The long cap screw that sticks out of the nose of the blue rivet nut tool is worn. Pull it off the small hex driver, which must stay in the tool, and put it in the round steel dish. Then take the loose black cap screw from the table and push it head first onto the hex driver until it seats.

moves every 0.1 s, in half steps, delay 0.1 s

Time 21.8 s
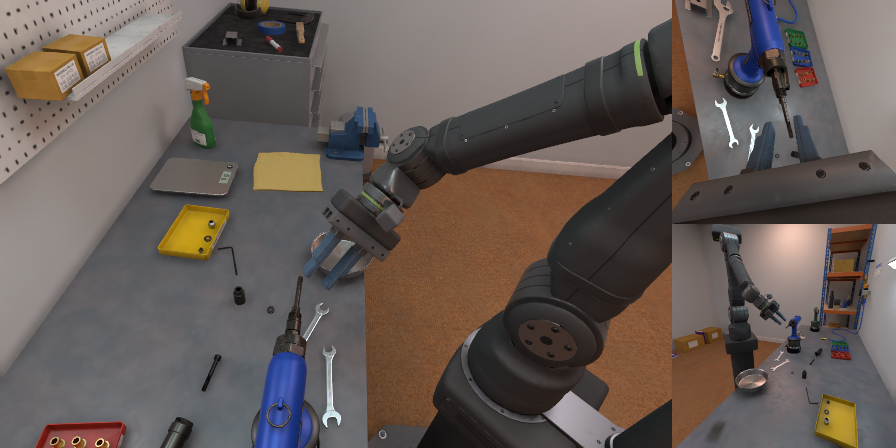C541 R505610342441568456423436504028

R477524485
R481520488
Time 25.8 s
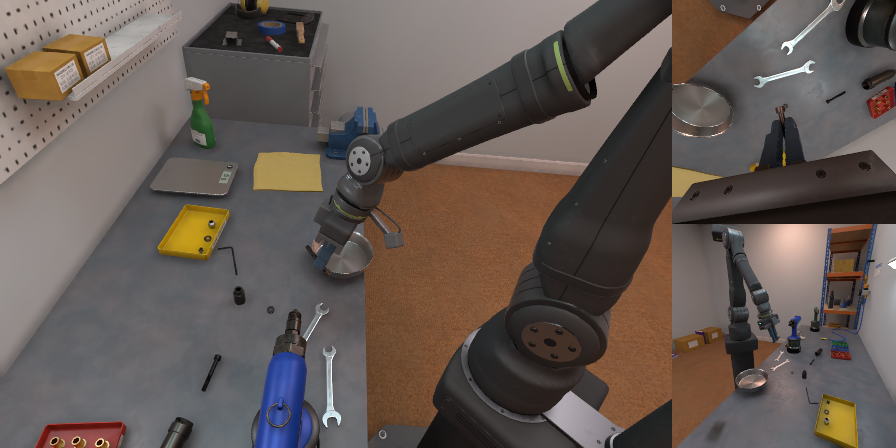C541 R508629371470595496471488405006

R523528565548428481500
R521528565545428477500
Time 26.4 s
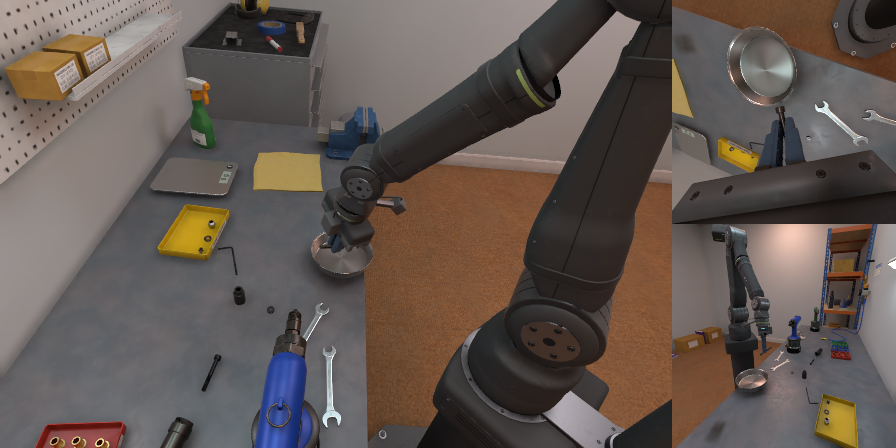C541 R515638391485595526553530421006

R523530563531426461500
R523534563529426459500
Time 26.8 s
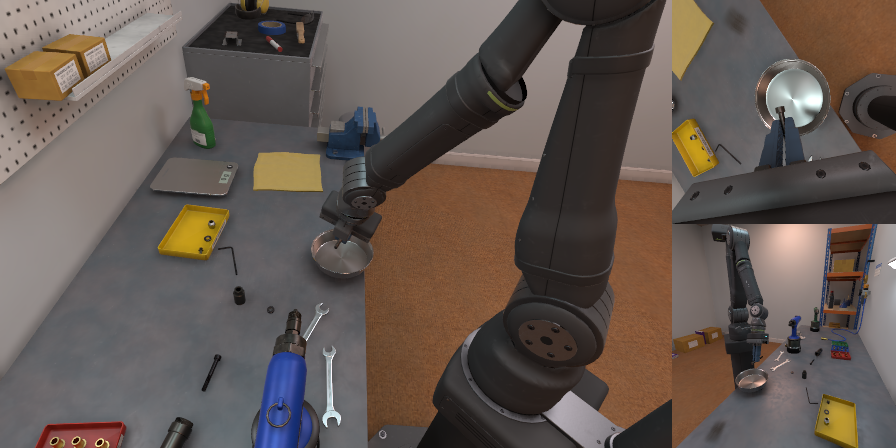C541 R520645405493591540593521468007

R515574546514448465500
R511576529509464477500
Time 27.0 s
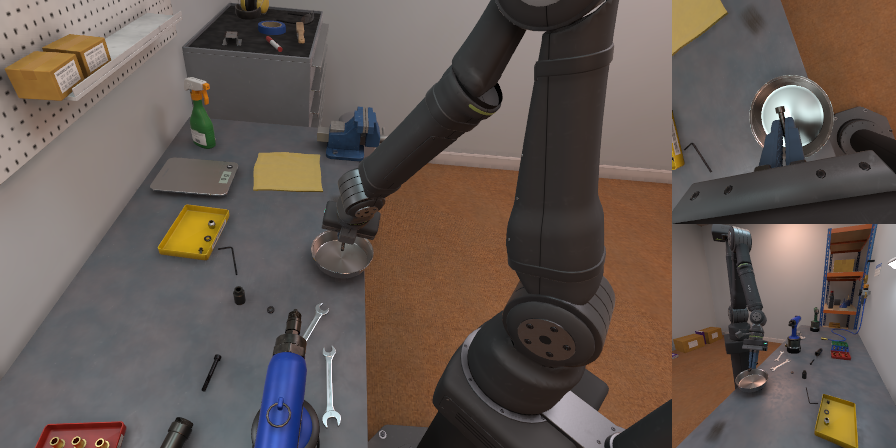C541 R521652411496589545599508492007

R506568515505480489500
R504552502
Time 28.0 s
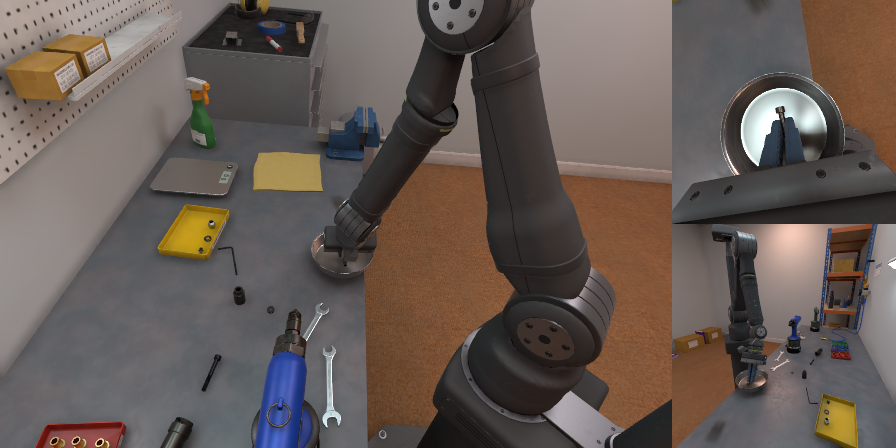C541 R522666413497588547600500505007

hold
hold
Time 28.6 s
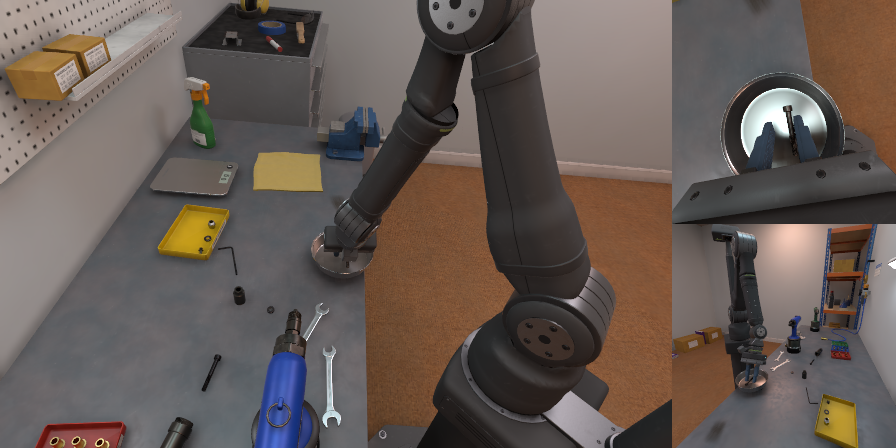C541 R522666413498588547600500505029

hold
R500490500
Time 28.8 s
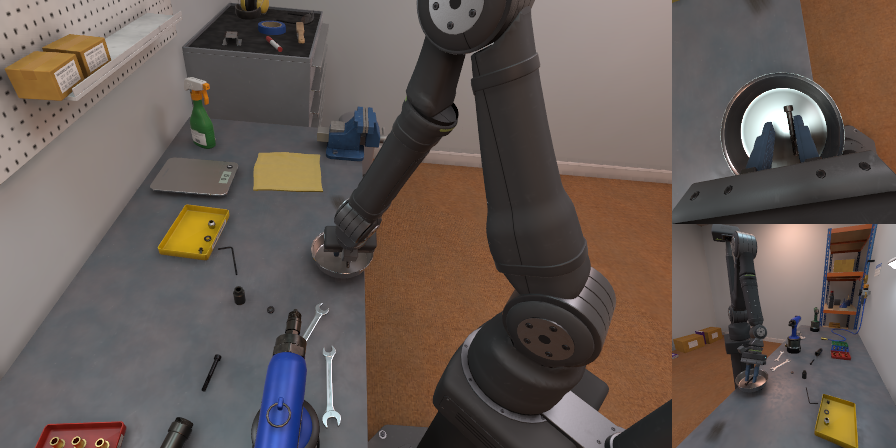C541 R522666413498588547600500505029

R498478500
R493462493500502500500
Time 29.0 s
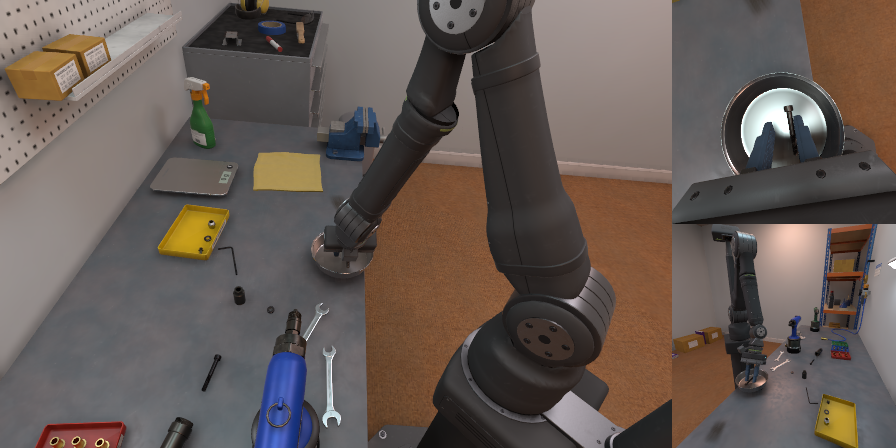C541 R522665413498588547600500505029

R484448484
R470440466498504502500
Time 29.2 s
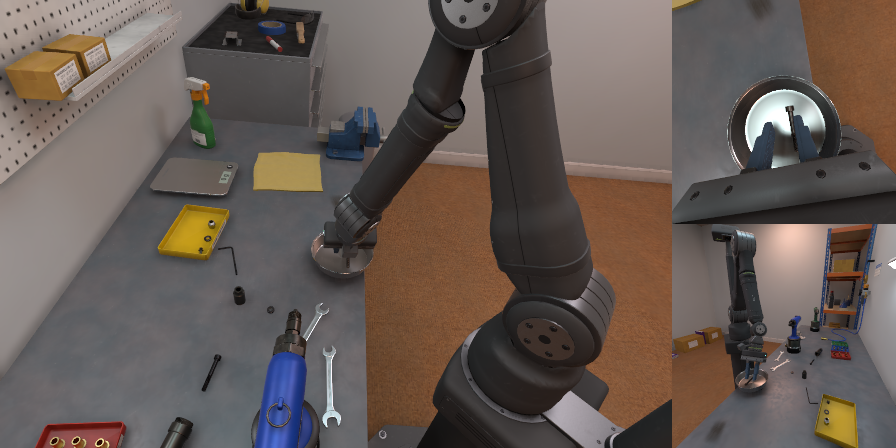C541 R522661413498588547600500504029

R455444449495506506500
R440456429491506505500
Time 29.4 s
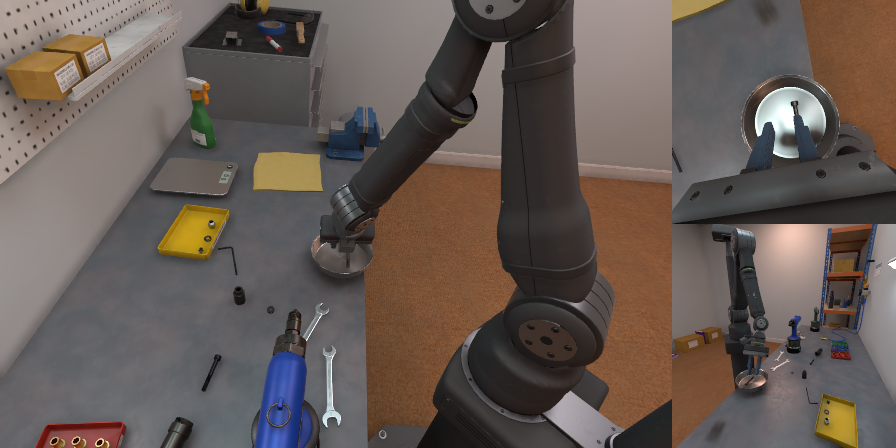C541 R519655410498588547600501503029

R433474416488506503500
R426488407484508502500
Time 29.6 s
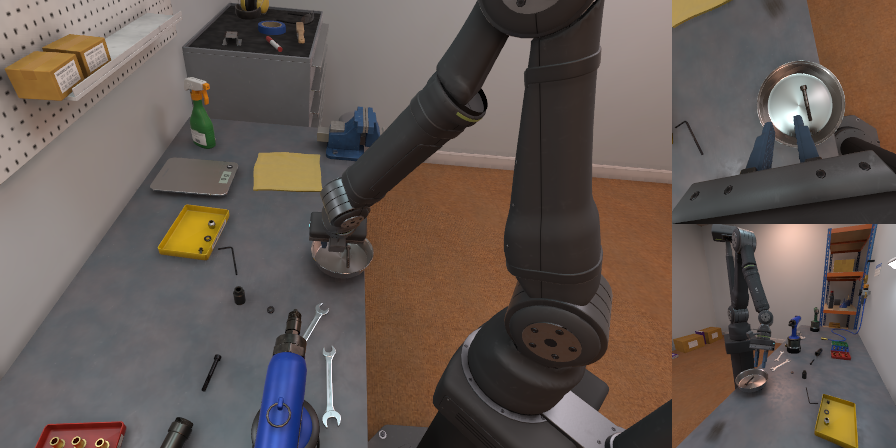C541 R513650402497589545600503500029

R422498403482508502500
R421504401480508502500
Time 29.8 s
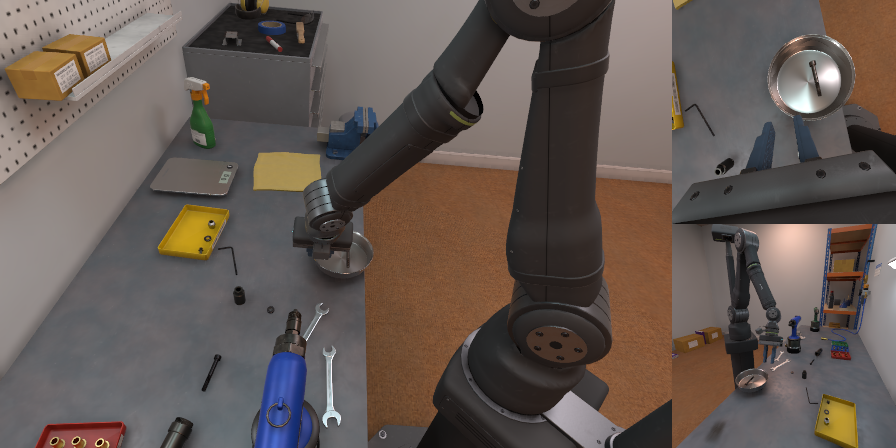C541 R505648392498592540600504497029

R422506403480508502500
R420506402480508502500
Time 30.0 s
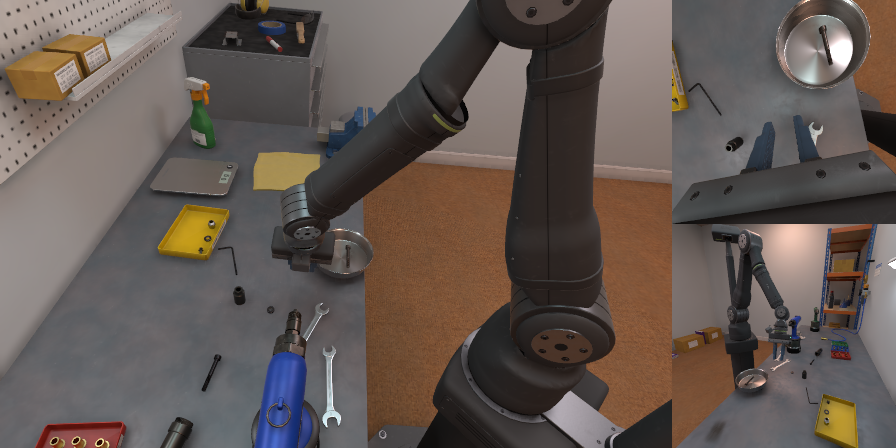C541 R497648382498594534600504494029

R421506401478508502500
R423506401476508501500
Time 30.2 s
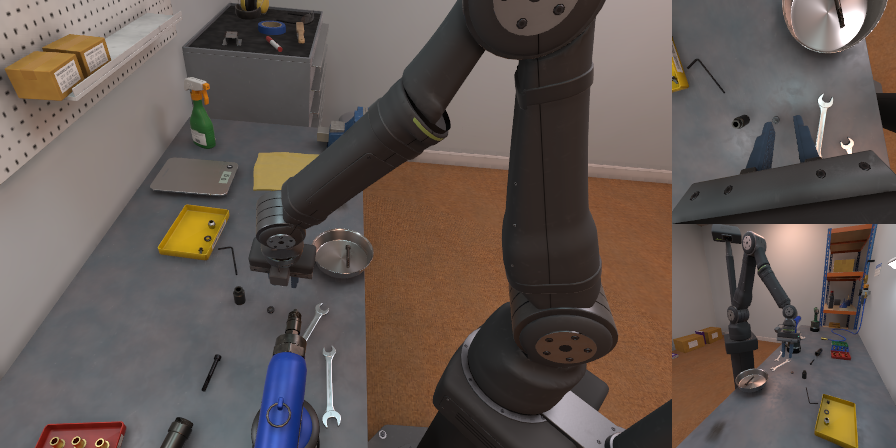C541 R488649371499596527599504491029

R423508401476508501500
R424516403478506500500
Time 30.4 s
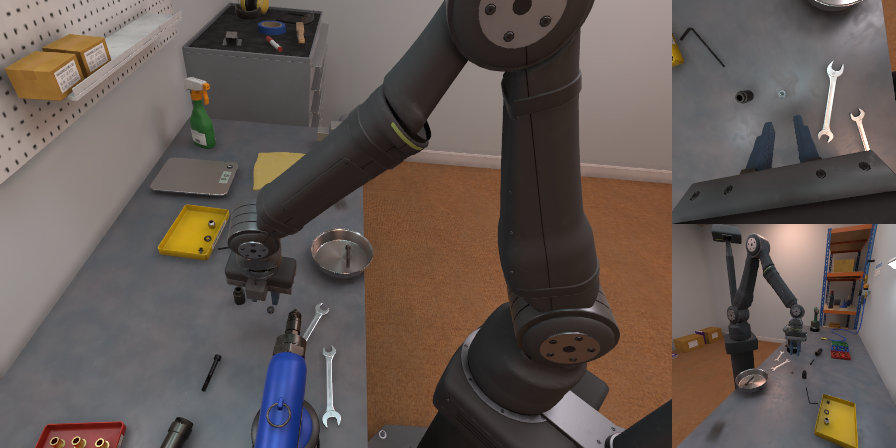C541 R480649361499598519599504488029

R430526410480506500500
R442532427482506500500
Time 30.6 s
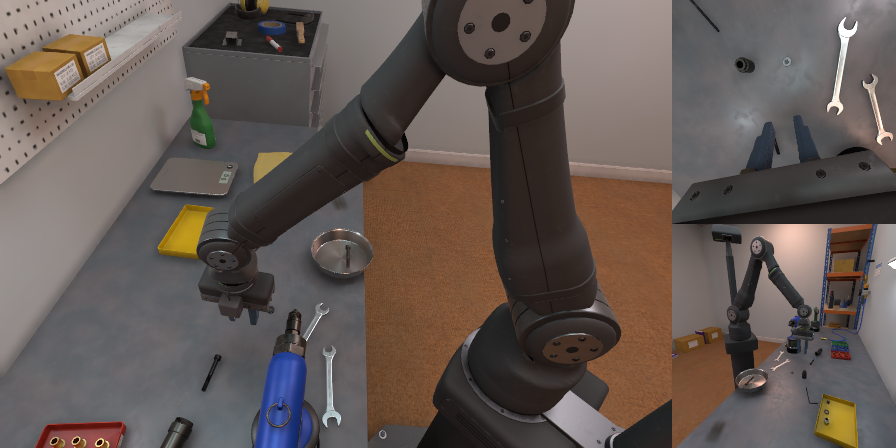C541 R472650350499599511599502485029

R452534442486504500500
R468530462492502499500
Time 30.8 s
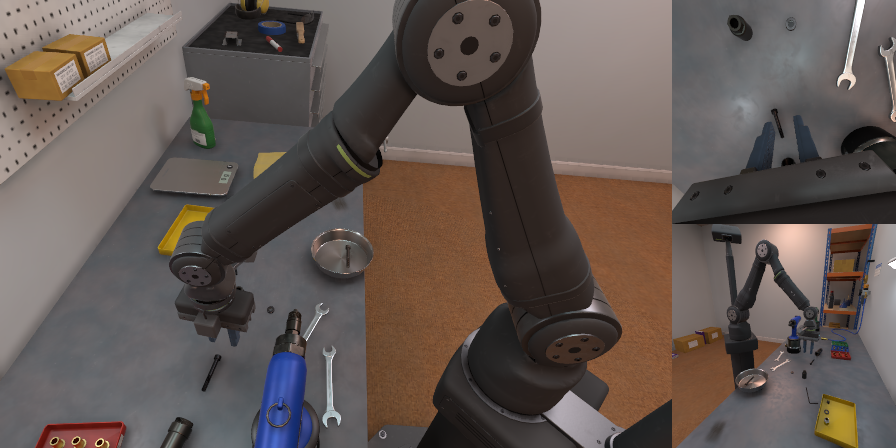C541 R465653342500600504599501483029

R482522478496502500500
R493510489
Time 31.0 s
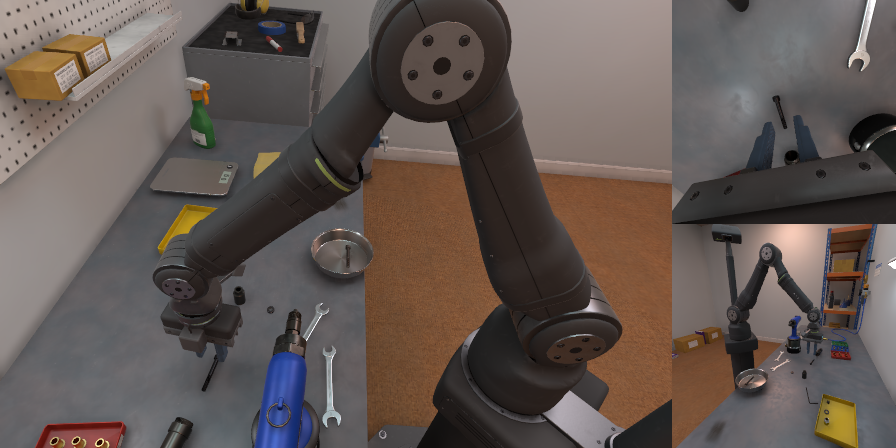C541 R462657337500600501598500482029

hold
hold
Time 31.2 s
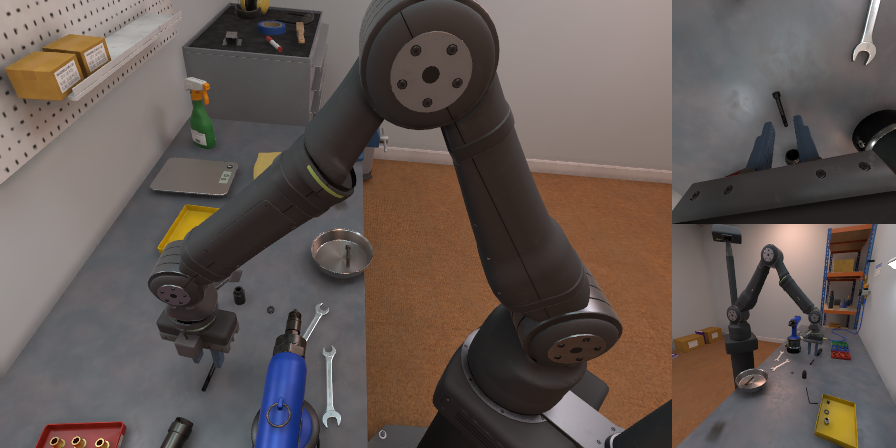C541 R461658336500600501598500482029

hold
hold
R498514502
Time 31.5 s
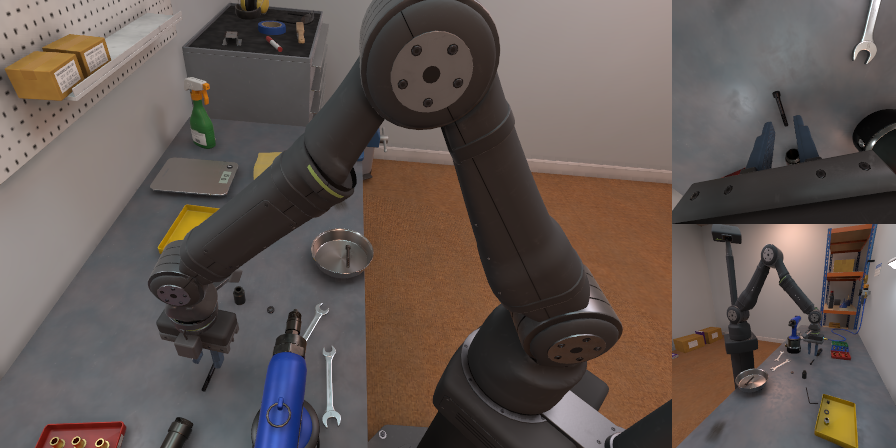C541 R461658336500600500598500482029

R496528502
R496542502
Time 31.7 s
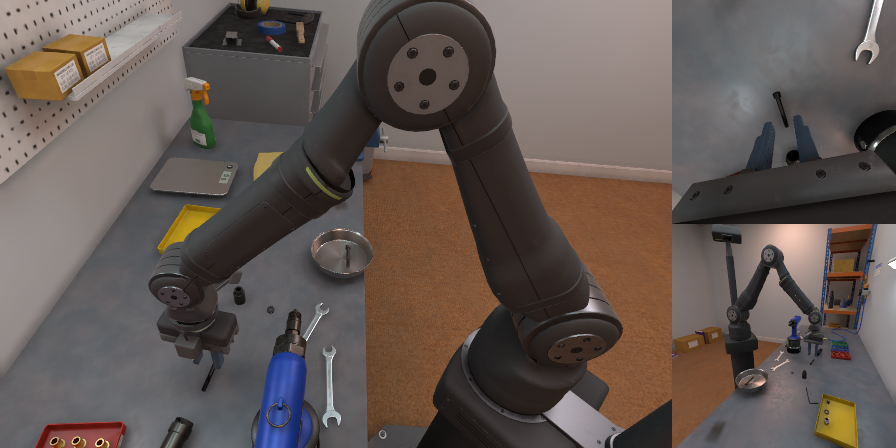C541 R460660336500600500598500482029

R498546502
R498542502
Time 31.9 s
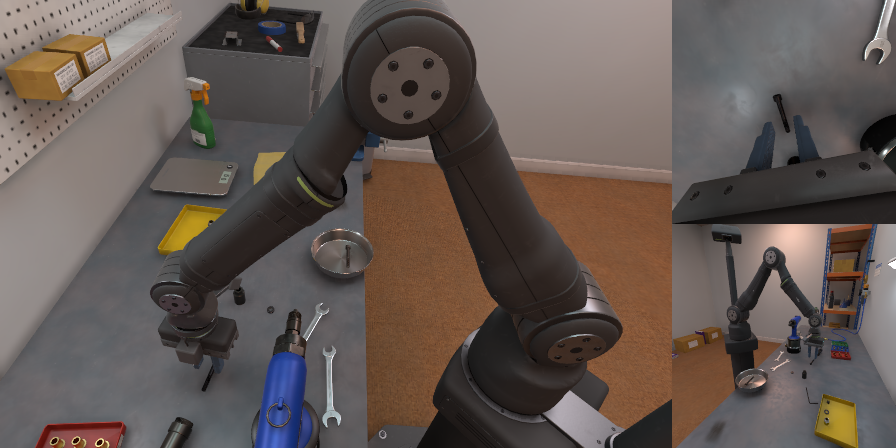C541 R460664336500600500598500482029

R498530500
R500518500
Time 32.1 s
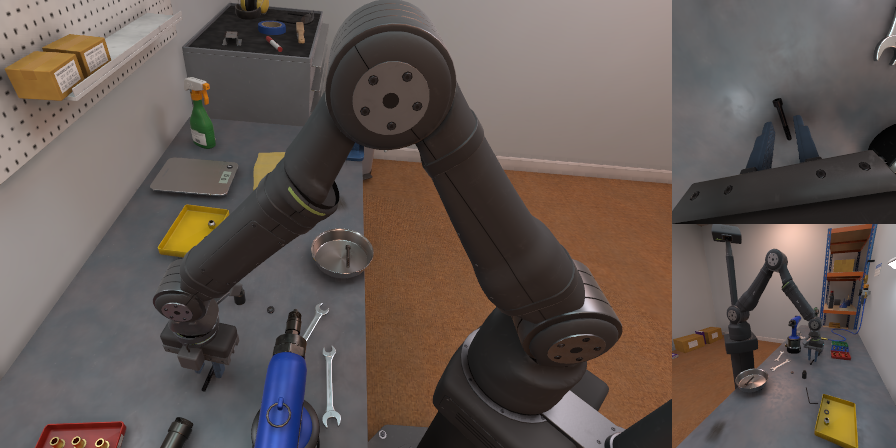C541 R460669336500600500598500482029

R500510500
R500504500
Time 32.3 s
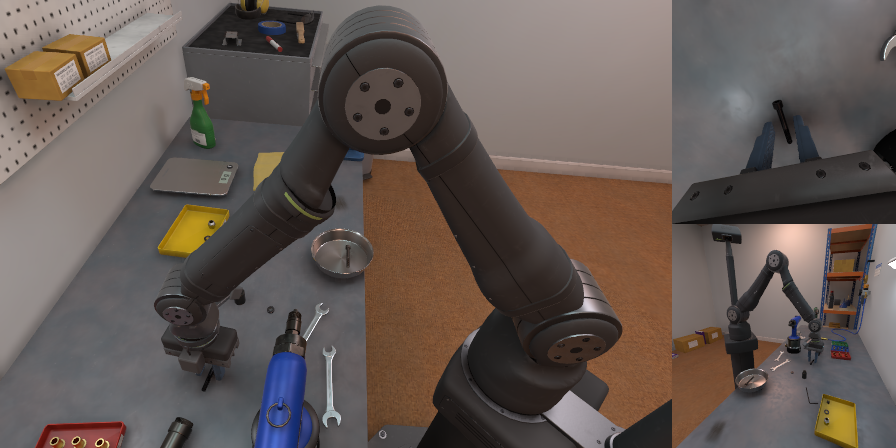C541 R460670336500600500598500482029

hold
R500500500500500500472
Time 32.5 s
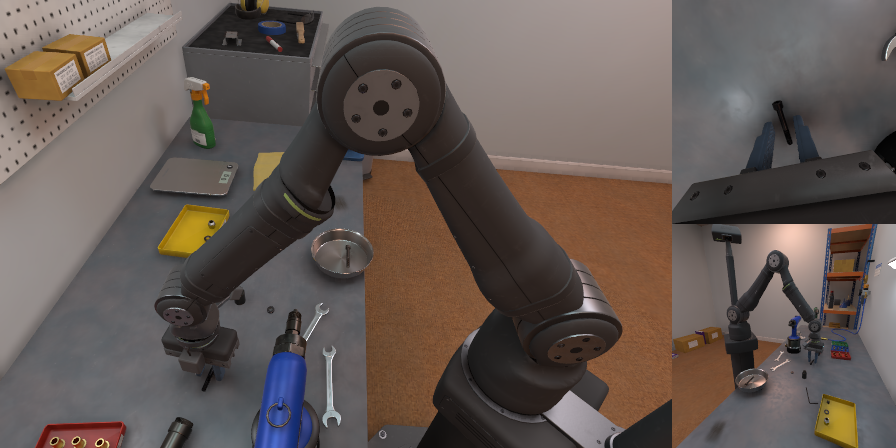C541 R460671336500600500598500482029

hold
hold
hold
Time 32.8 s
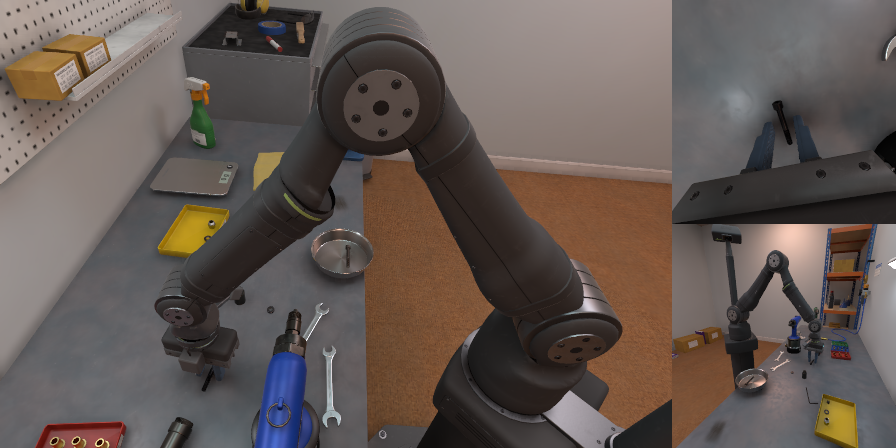C541 R460671336500600500598500482022

hold
hold
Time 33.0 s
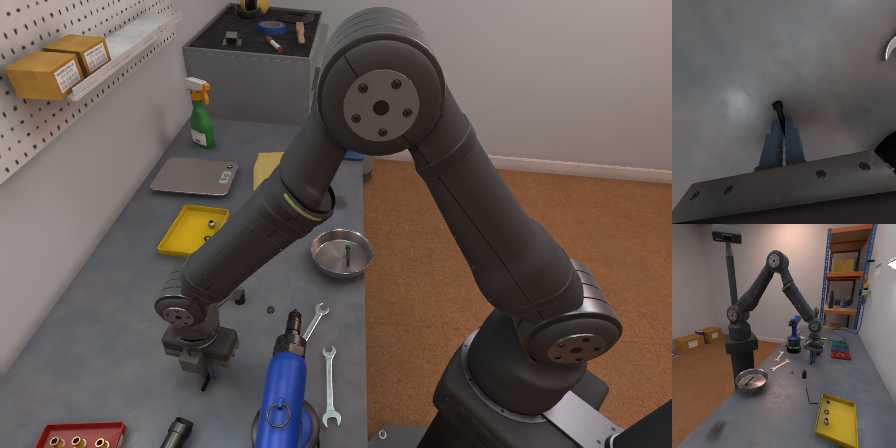C541 R460671336500600500598500482007

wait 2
R500488500
R500474500
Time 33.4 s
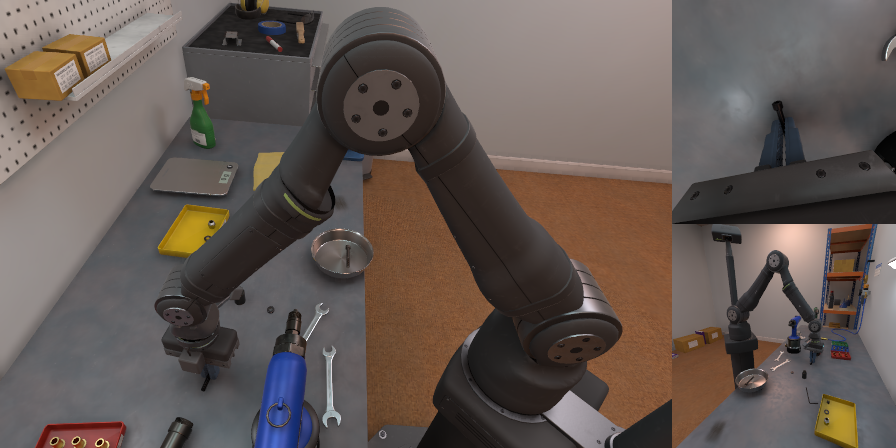C541 R460670336500600500598500482007

R500458500
R500448500
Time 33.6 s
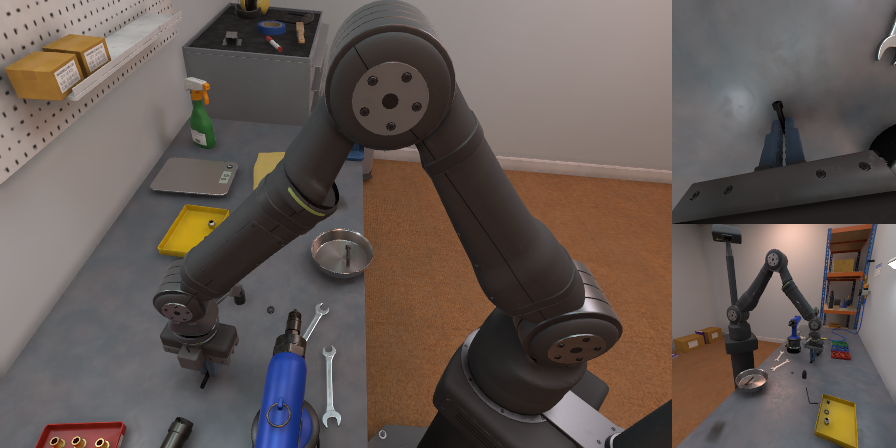C541 R460667336500600500598500482007

R500454500
R500466500
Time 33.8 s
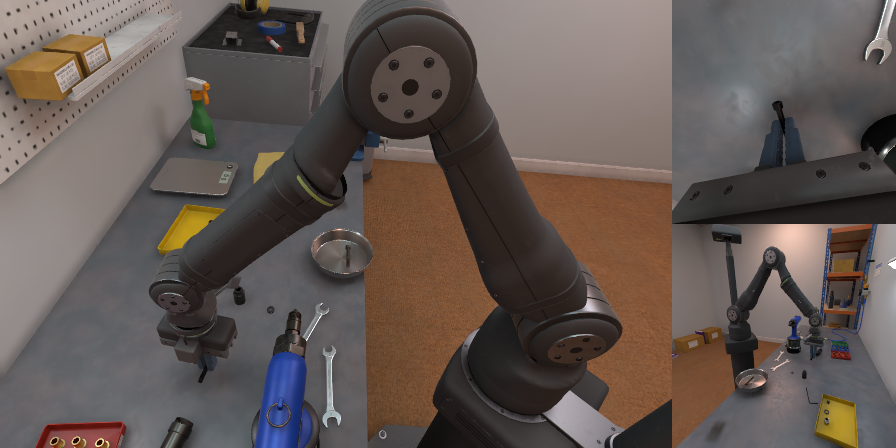C541 R460661336500600500598500482007

R500484500
hold
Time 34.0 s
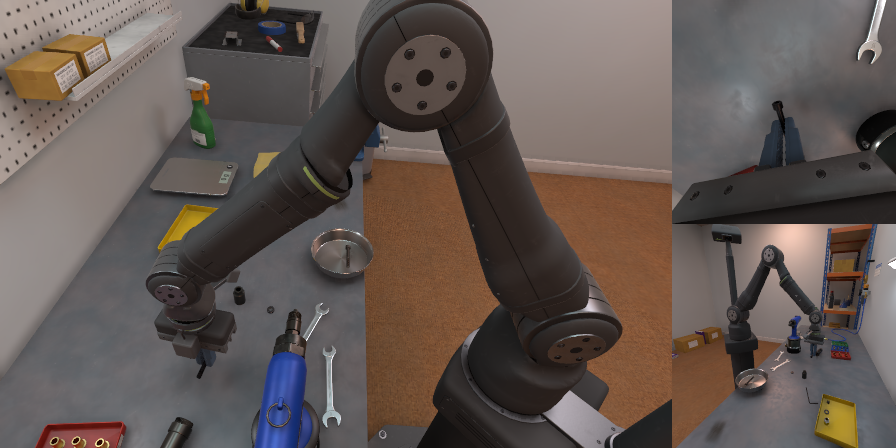C541 R460658336500600500598500482007

R500500500
hold
R502498500
R506490503500510500500
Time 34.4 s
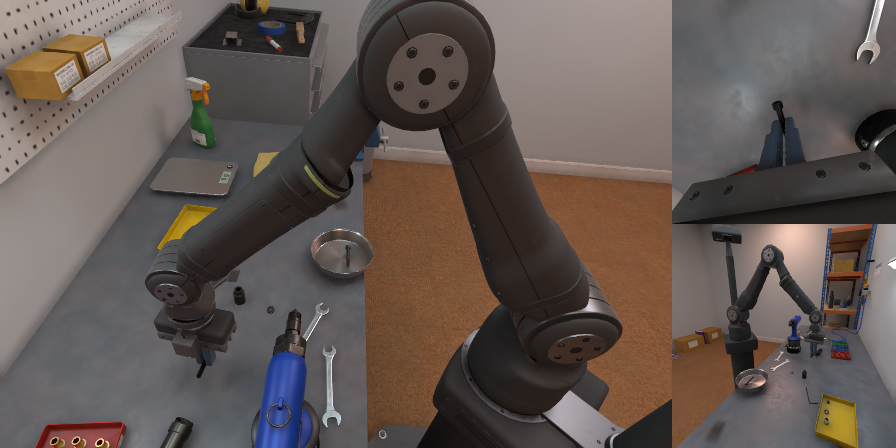C541 R460658336500600500598500482007

R509478505502524500500
R519460510504546498500
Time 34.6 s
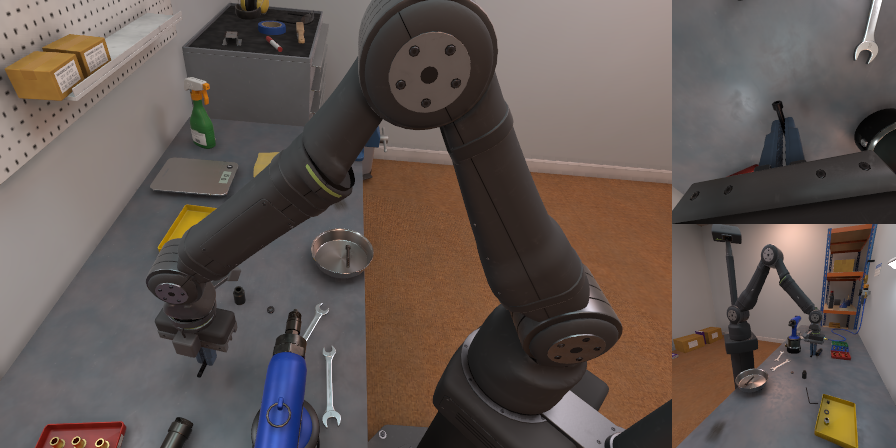C541 R460657336500600500598500479007

R530446516504566498500
R538444520506580497500
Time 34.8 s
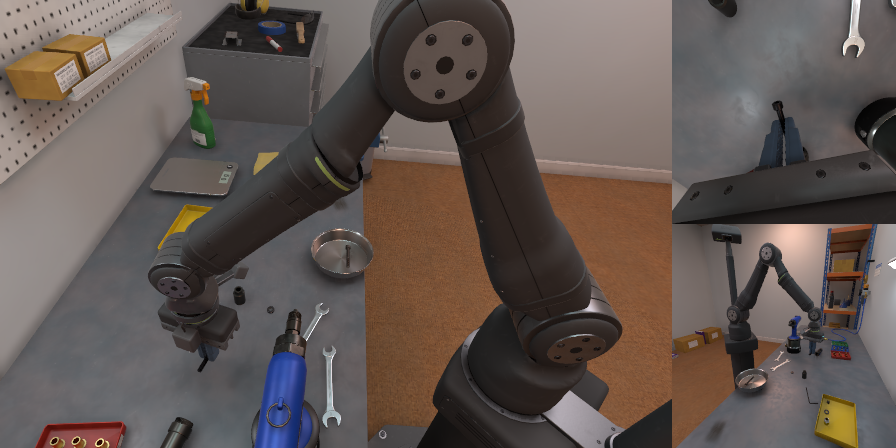C541 R462653337500600502593500464007

R542448521509588495500
R542456521511590495500
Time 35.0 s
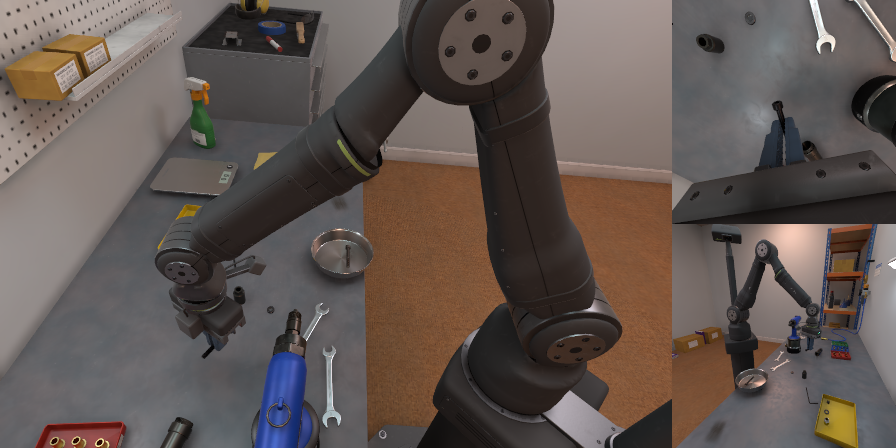C541 R466647339502600503579501438007

R542460521512590497500
R544460521512594497500
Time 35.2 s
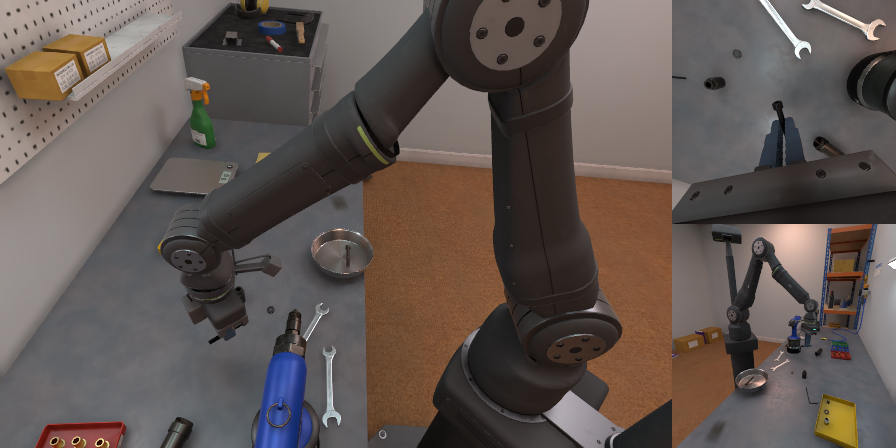C541 R471642341505600506555503416007

R544460521512592497500
R544462521512592497500
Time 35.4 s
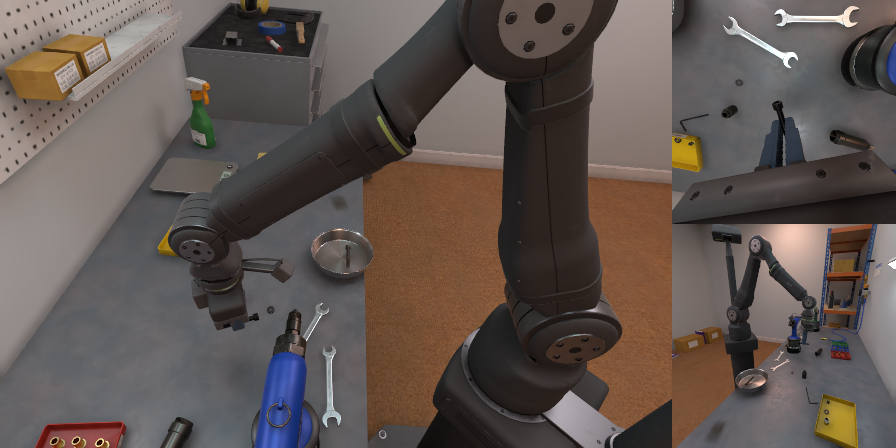C541 R475638344508599509523507403007

R542462517512590497500
R542462517512590497500
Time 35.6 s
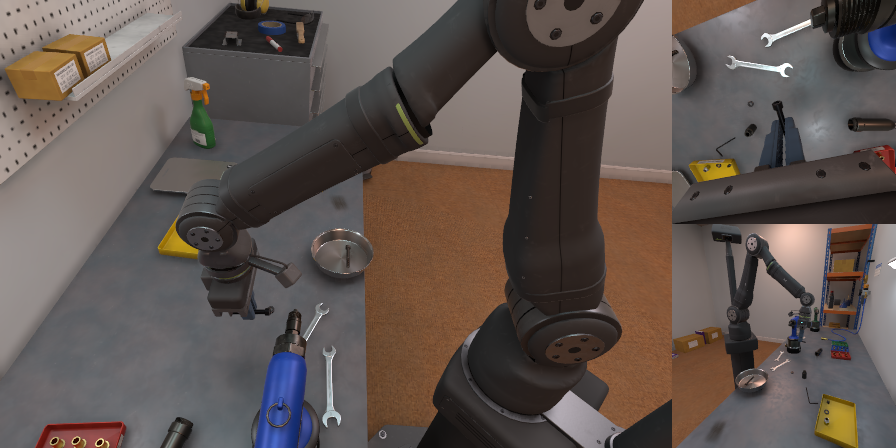C541 R480634346512599510489511401007

R542464517514590498500
R542464517516590498500
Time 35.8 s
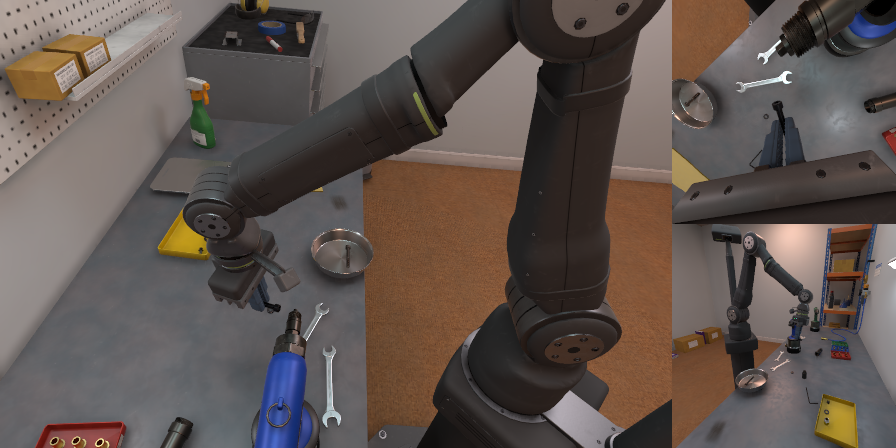C541 R485630348516598510458516411007

R543462515516590498500
R543462509514590500500
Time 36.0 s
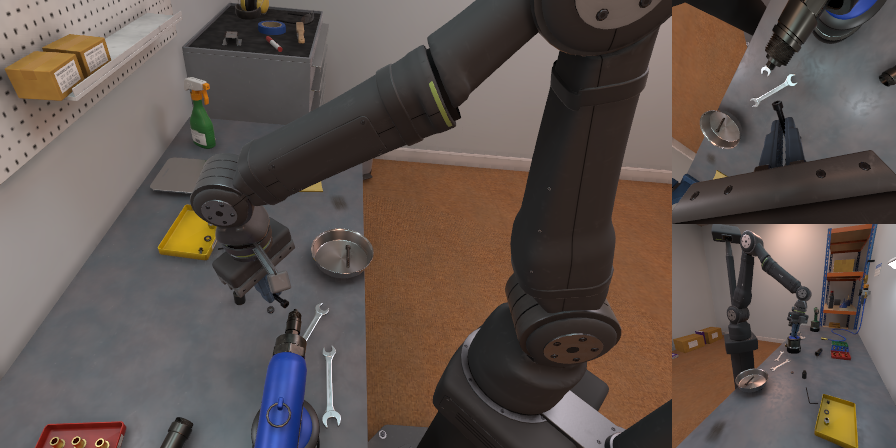C541 R489626349520598510431521431007

R540462499514588500500
R534468486510574497500
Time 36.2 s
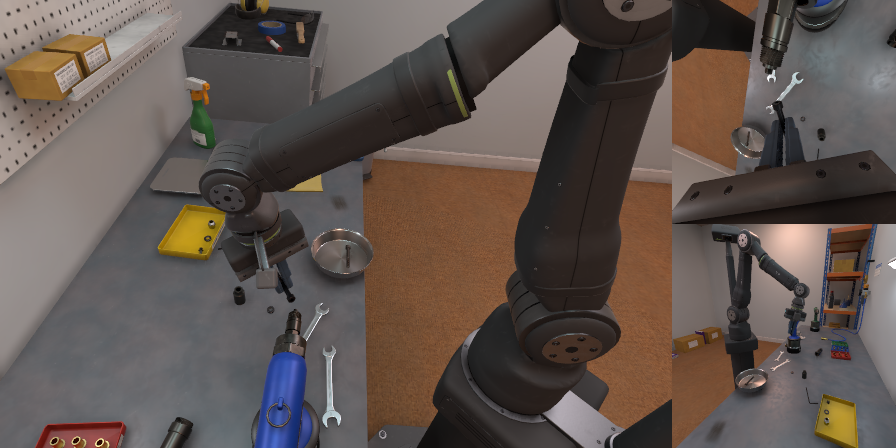C541 R494622351523597508412524459007

R525474477506556497500
R515484474504536498500
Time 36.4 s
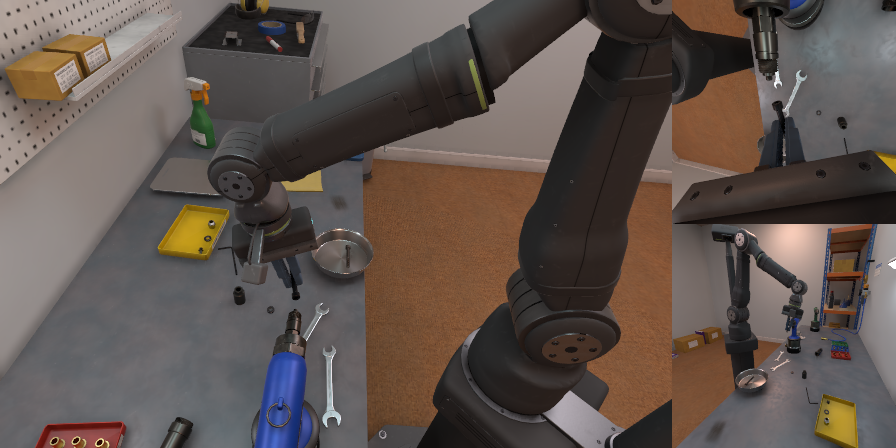C541 R498618349525597505404526486007

R507494475502518498500
R502498482
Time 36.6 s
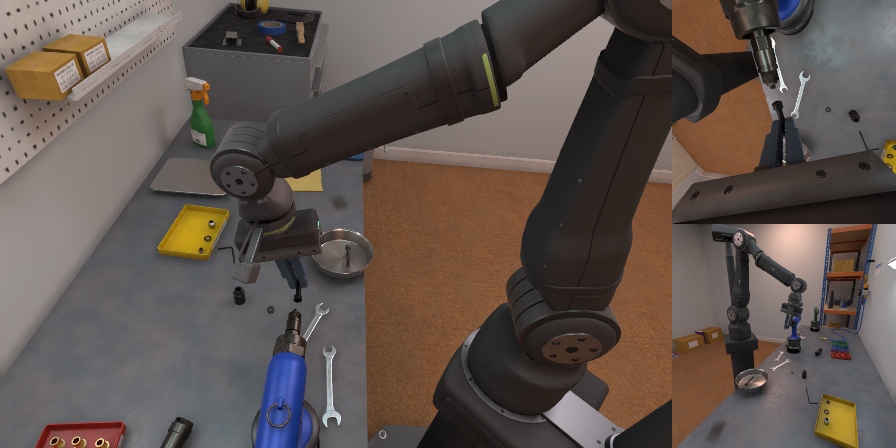C541 R500616346526596503403526501007

R499500492
R498500496
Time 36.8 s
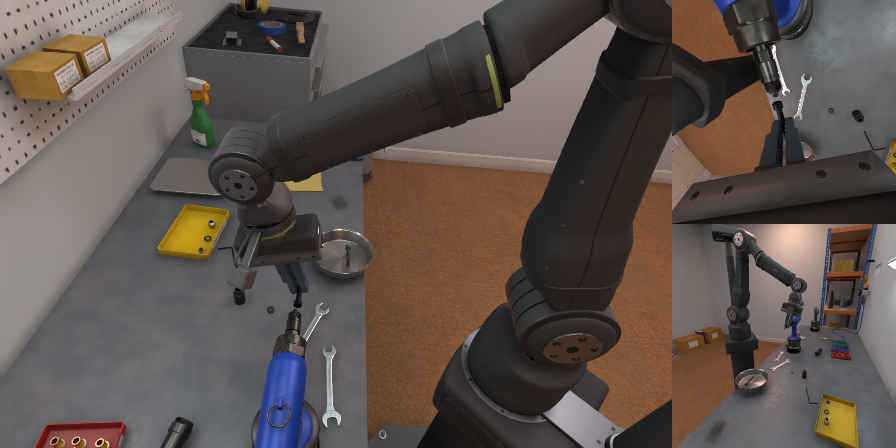C541 R500616344527596503404527504007

hold
hold
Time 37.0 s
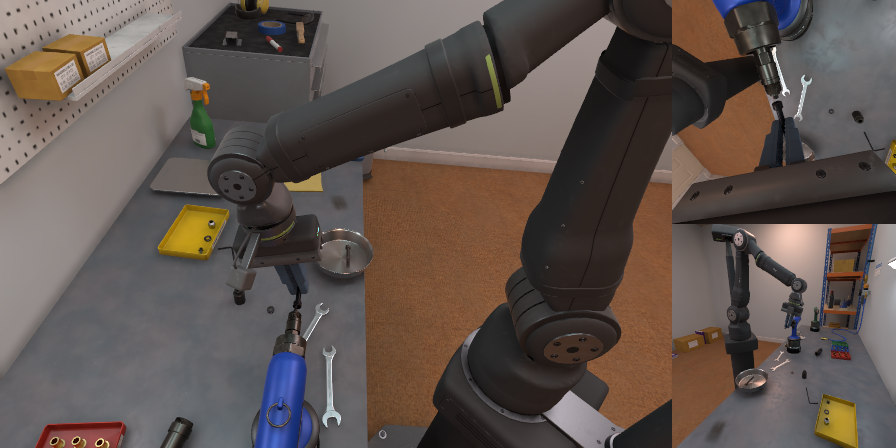C541 R500616344527596503404527504007

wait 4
R498500498
R496500496500498500500
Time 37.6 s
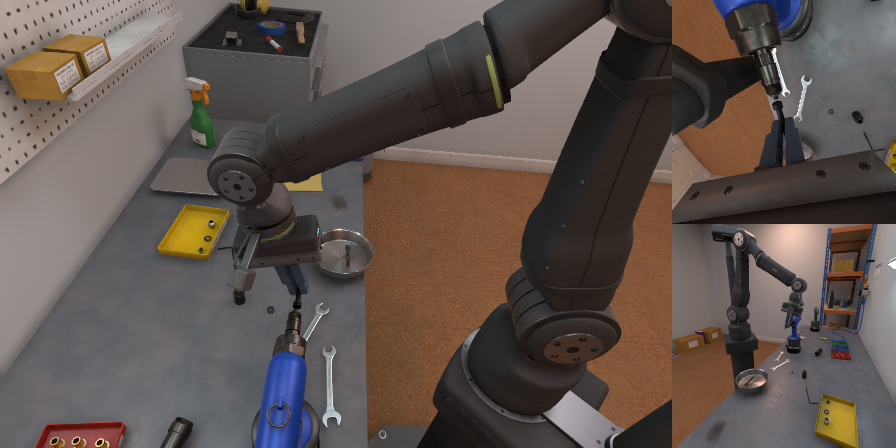C541 R500616344527596503404527503007

hold
R498500496
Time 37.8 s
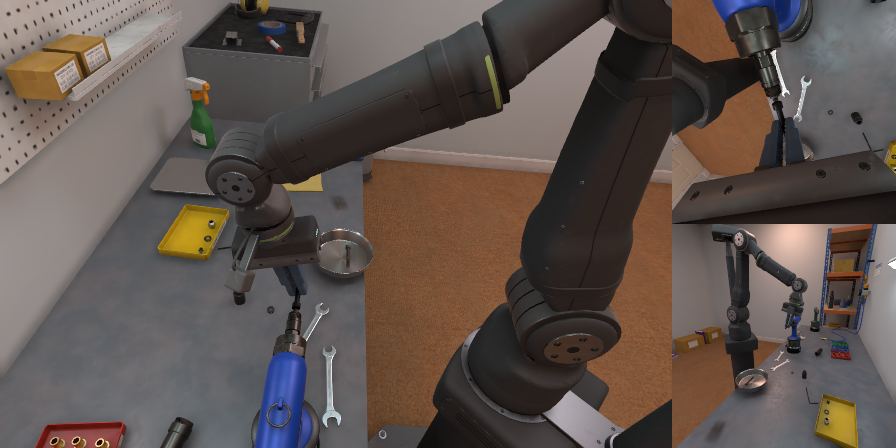C541 R499616343527596503404527503007

hold
R500500496
